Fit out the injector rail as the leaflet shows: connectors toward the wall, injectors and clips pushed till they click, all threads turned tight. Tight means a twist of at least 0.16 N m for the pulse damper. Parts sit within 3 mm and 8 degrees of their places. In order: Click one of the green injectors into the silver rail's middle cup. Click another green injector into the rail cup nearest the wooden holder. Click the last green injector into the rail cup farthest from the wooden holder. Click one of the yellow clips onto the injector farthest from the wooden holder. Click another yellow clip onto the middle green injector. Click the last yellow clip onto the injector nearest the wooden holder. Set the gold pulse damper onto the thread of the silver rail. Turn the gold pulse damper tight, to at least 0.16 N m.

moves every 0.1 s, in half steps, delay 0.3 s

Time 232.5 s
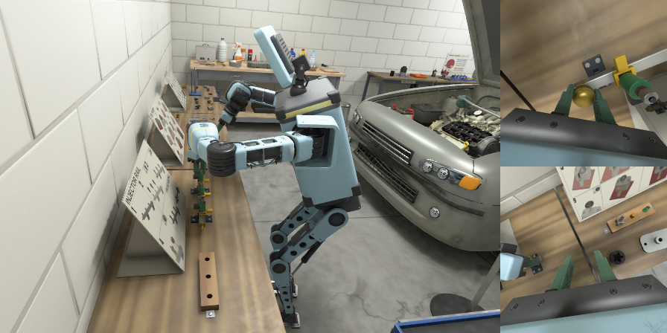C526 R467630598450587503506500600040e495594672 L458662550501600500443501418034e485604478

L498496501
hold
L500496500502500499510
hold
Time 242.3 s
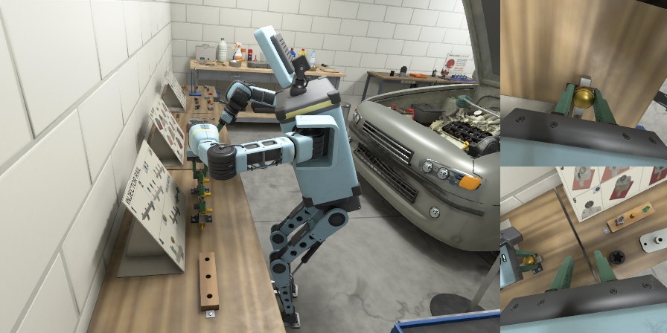C526 R467630598450587503506500600040e495594672 L458662550500600502599500515035e485606477

L497498499501554502500
L497498499499592503500
L497498499499610503500
L497498499501612502500
L496498500501612502500e499486498
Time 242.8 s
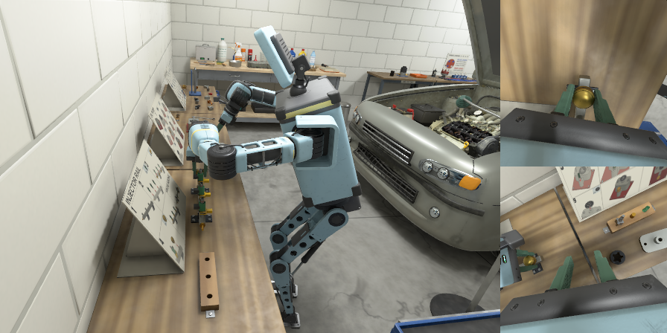C526 R467629598450587503506500600040e495594672 L458662550500600502600500497034e485606477

L496498500502614504500
L496498500502612504500
L496498502502612504500
L496498502502614504500
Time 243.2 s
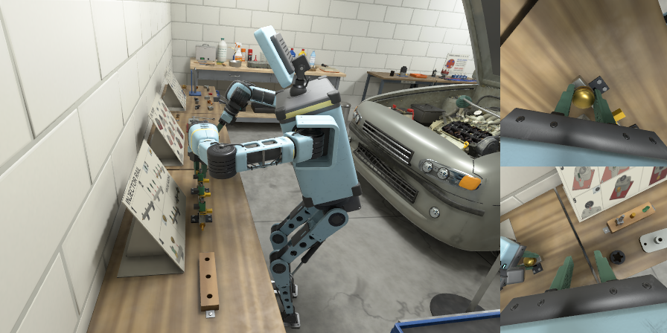C526 R467629598450587503506500600040e495594672 L458662550501600501567500426034e485605478

L496498502501616502500
L499498503501616502500
L501498502501604502500
L501498502501570502500
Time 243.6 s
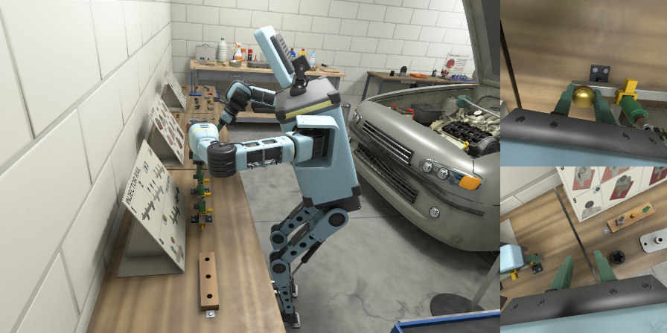C526 R467629597450587503506500600040e495594672 L458662550501600501493501400036e485604478

L500500500500536500500
L500500500500520500500
L500500500500514500500
hold
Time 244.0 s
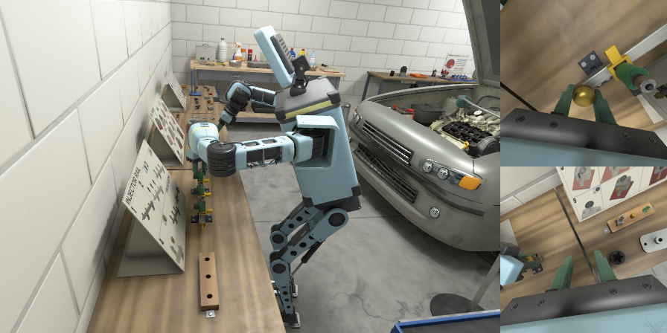C526 R467629597450587503506500600040e495594672 L457662550500600501431501427035e485604478

hold
L500500500500504500517
hold
hold
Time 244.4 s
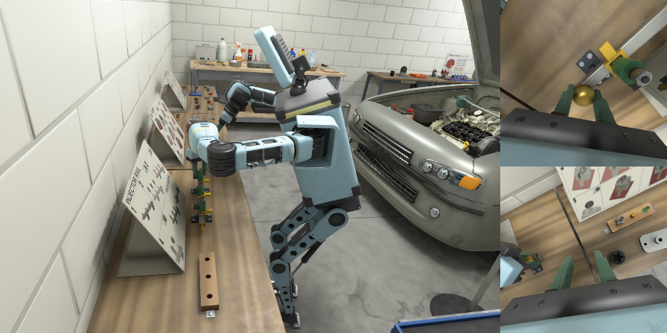C526 R467629598450587503506500600040e495594672 L457662550500600501425501434035e485604478

hold
hold
hold
L500470500
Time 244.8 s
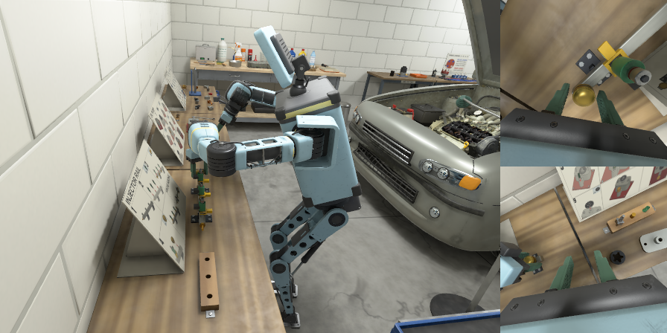C526 R467630598450587503506500600040e495594672 L457662550500600501424501435052e485604478

L502440499501500502500e500464496
L506426498505500513500
L509430496511500526500
L518432492512500534500
L530436489512500534500
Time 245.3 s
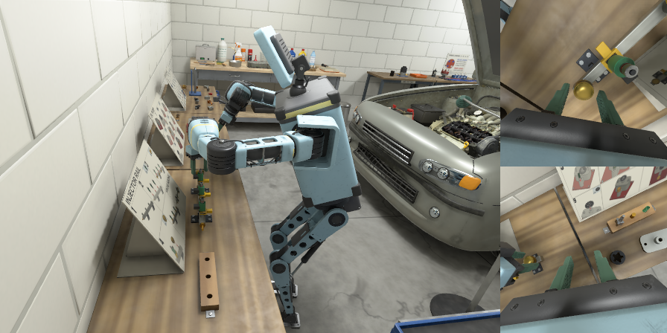C526 R466629598450587503506500600040e495594672 L457656550499600501424500435052e485600477

L538440486512500534500
L539446485511500532500
L539454485509500527500
L534462488509500520500
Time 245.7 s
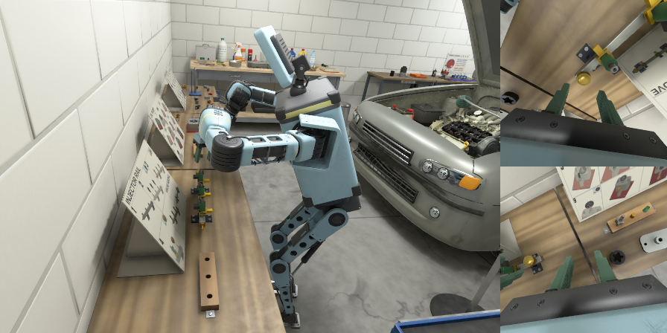C526 R467630597450587503506500600040e495594672 L462641549477597509425488435052e490594468

L520480491505500511500
hold
L498500501
hold
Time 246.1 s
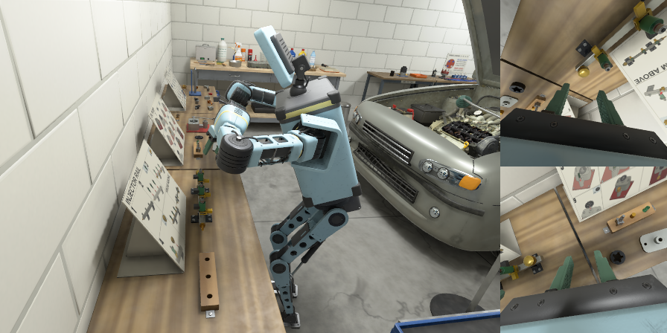C526 R467629598450587503506500600040e495594672 L470631546458589516429478434052e496590460

hold
hold
hold
hold
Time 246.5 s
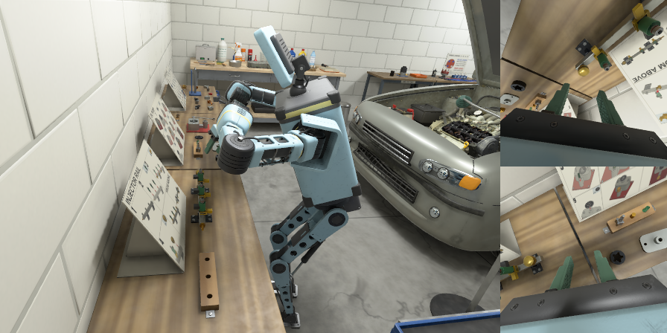C526 R467630598450587503506500600040e495594672 L471630545456588517429477433052e496590460

hold
hold
hold
hold
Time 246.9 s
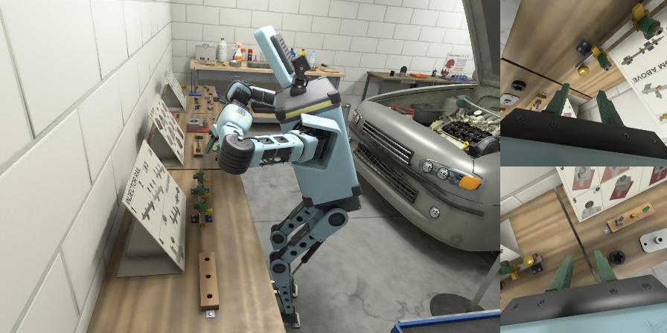C526 R467629598450587503506500600040e495594672 L471630545457589517429477433052e496590460

hold
hold
hold
hold
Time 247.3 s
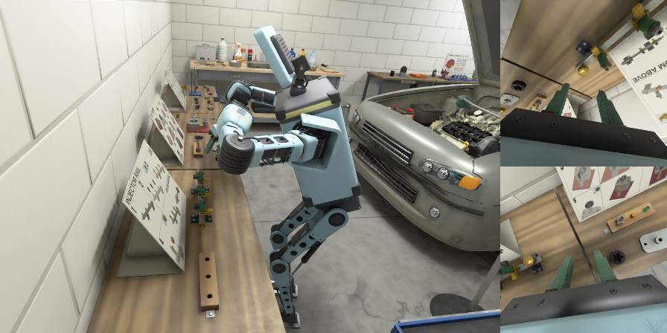C526 R467629598450587503506500600040e495594672 L471630545457589517429477433052e496590460

done
